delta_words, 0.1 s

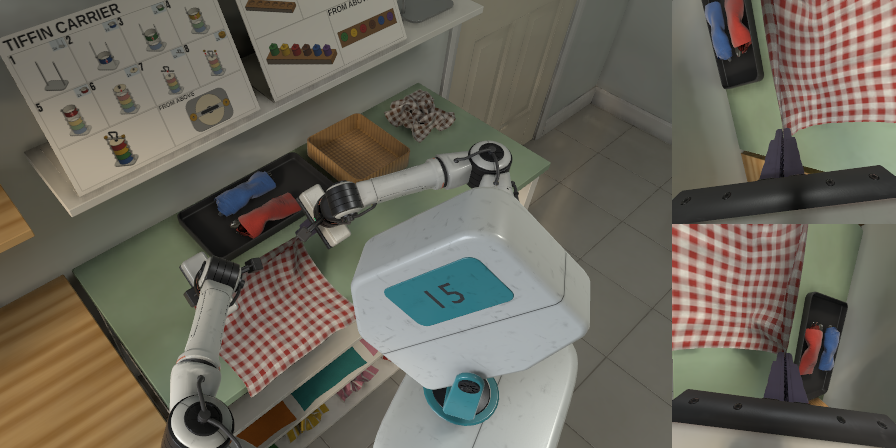R -72 1028 908, -35 84 41, -55 -54 63, 2. L -288 1027 724, -36 84 42, 55 55 -63, 2. Base. Camera 1942, 0 74 67, 100 0 0

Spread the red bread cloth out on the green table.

R right 13 up 4 near 15 tipnear 2 tipright 2 close 2 L right 13 up 3 near 15 tipnear 2 tipright 1 close 2 B500500500
